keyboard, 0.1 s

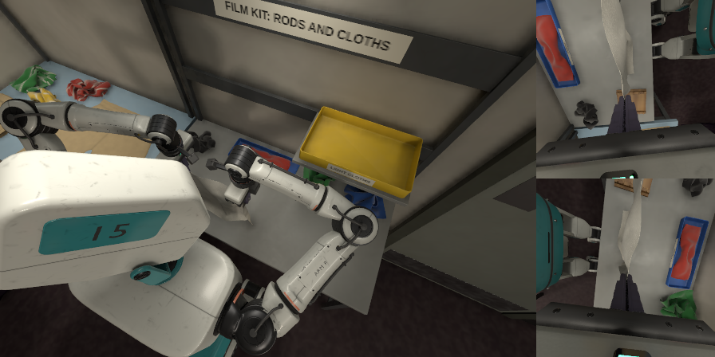R -80 726 336, -5 99 9, 44 -6 90, 2. L -297 725 442, -10 99 12, -44 7 -89, 2. Base. Camera 973, -1 87 49, 100 1 0

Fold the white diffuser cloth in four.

R> d3 f5 w7 i1 x1 L> d3 f5 w7 i1 z2
